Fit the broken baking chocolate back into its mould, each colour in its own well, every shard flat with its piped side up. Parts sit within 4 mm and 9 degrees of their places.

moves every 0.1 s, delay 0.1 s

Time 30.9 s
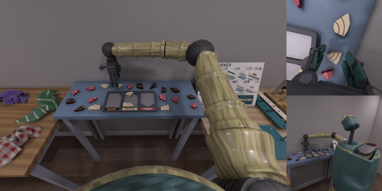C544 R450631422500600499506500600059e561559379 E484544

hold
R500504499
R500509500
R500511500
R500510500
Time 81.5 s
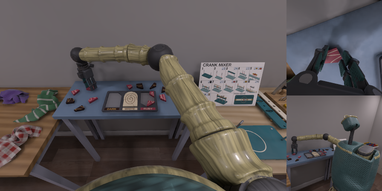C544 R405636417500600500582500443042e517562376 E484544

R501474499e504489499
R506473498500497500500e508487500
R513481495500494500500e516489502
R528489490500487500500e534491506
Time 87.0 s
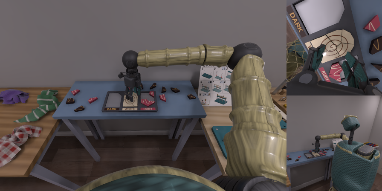C544 R481627385500600499561501579063e600558370 E484544

R438500513501503500500e439499517
R437500513501503501500e438501514
R437500513501504501500e440499510
R438500512501504501500e438500507
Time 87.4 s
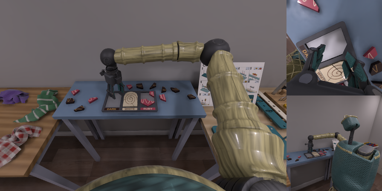C544 R457627389501600499564500577063e572557378 E484544

R438500513500503500500e438502504
R438500513500503500500e438504501
R437500513501504501500e437505498
R437500513502504501500e437504494
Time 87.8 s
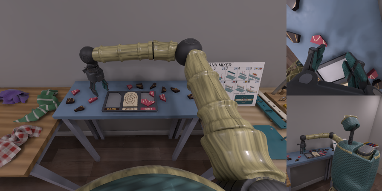C544 R427627396501600498568500573063e545558380 E484544

R438500513501503501500e437506491
R438500513501503501500e435507487
R439502513501503501500e434508483
R448507511502503501500e443511483
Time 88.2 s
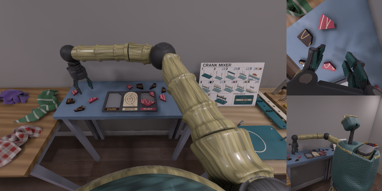C544 R403627401501600498572501570063e516561376 E484544

R461510509502502501500
R479509506
R493506503501501501500
hold
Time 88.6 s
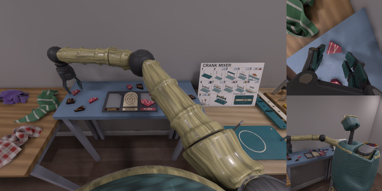C544 R382631405500600499574500567063e497566369 E484544

R501501501
hold
hold
hold
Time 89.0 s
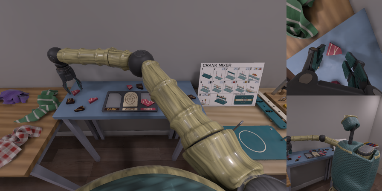C544 R382632405500600500575500567063e497566369 E484544

R500499500
hold
R500499500
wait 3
R500504500
R500508500
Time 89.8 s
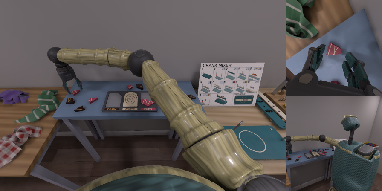C544 R382632405500600500575500567063e497566369 E484544

R500510500
R500509500
R500507500
R500505500
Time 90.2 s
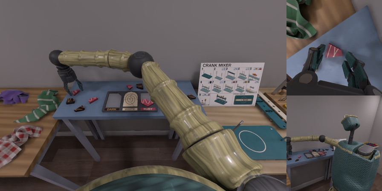C544 R382636405500600500575500567063e496567369 E484544

hold
hold
R500499500500500500495
R500500500
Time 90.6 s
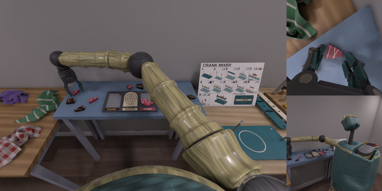C544 R382637405500600500575500567063e496568369 E484544

hold
hold
R500500500500500500487
hold
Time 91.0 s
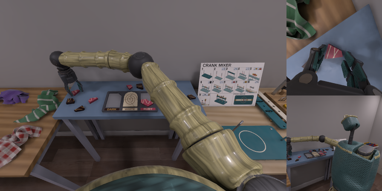C544 R382637405500600500575500567054e496568369 E484544

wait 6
R500501499
hold
hold
hold
R500487500e499497500
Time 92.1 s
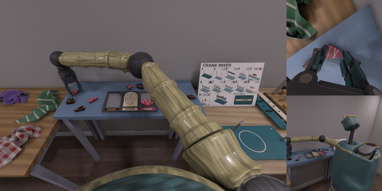C544 R382637405500600499575501567049e496568369 E484544

R501475500e501491500
R506473499501497500500
R514480497500492500500
R531490495500483500500
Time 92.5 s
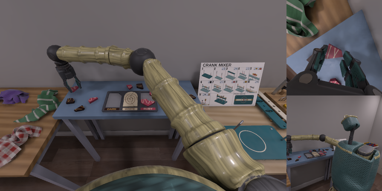C544 R384628405500600500572500569049e498564370 E484544

R547496494499475500500e552494518
R558499492499470500500e562499519
R561499492499468499500e564499515
R561500491499467499500e563500512
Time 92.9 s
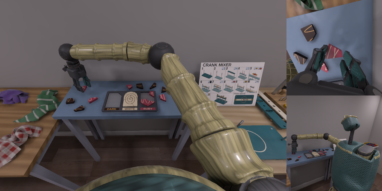C544 R404626402499600501541500591049e518561376 E484544

R561500491499466499500e561502509
R561500491499467499500e562502505
R561501491499467499500e559503502
R560500491499467499500e559503499
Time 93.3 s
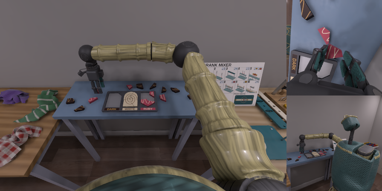C544 R430626398499600500493500600049e546561380 E484544

R561500491499467499500e561501495
R561500491499467499500e561501492
R560500492499467499500e558505490
R560499492499467499500e558504487
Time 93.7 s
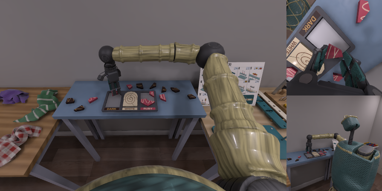C544 R457625395500600500446500584049e572562378 E484544

R561501491499467499500e558505484
R562500491500467499500e559504480
R561500491500467499500e558505477
R560501491499467499500e557505474
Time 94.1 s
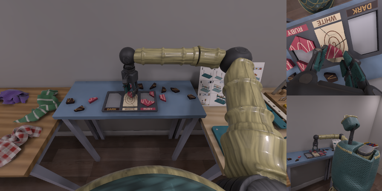C544 R483626391500600500413500549049e598563371 E484544

R559502492499468499500e554506472
R551505493499473499500e546507474
R539507495499479499500e534506479
R521507497500487499500e519506488
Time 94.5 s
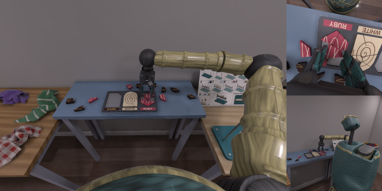C544 R506627388500600500400500507049e621566360 E484544

R507504499e506503496
hold
hold
R500500499
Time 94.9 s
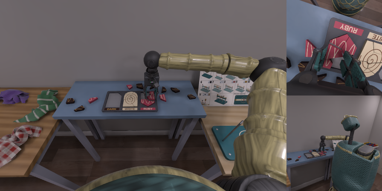C544 R510629387501600500400501500049e626568357 E484544

hold
hold
R499501500
R499502500
R499503500
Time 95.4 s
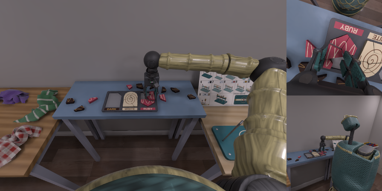C544 R510629387501600500400501500049e626568357 E484544

R499504499
R499504499
R500503500
R500503500
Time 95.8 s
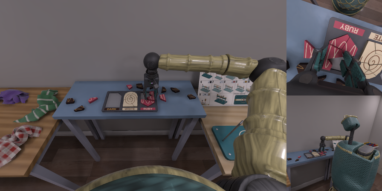C544 R510631387501600500400501500049e626568357 E484544

R500504500
R500502499
hold
R500500499
